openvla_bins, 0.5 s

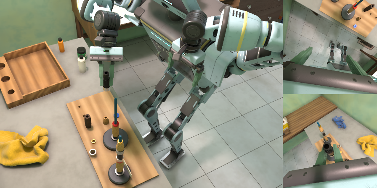R -121 -40 974, -2 100 8, -100 -1 -8, 21. L 149 -75 1012, -7 65 75, -66 -60 46, 110. Base. Camera 1061, 7 -65 -75

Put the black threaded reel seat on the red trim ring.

153 134 106 128 128 128 1 128 128 128 128 128 128 255 128 128 128
